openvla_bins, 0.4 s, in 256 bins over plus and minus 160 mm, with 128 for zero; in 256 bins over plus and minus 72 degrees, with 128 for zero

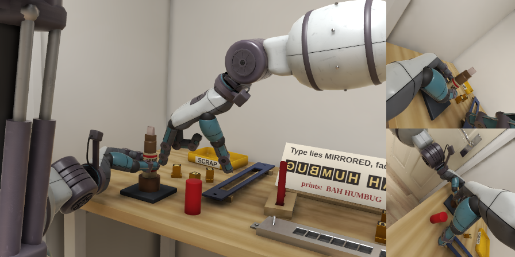R 3 72 896, 4 90 43, -96 -9 27, 85, tips 22 -14 152, 22 130 153, 8 54 93. L -111 84 1005, 82 10 57, 55 19 -82, 28, tips 23 -34 153, 30 -82 155, 6 -82 155. Base. Camera 366, 5 -98 -20

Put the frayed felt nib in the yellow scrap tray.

126 113 128 128 146 139 132 127 141 129 127 113 129 128 128 128 128 128 128 128 128 128 27 128 128 128 128 128 128 128 128 128 128 128 128
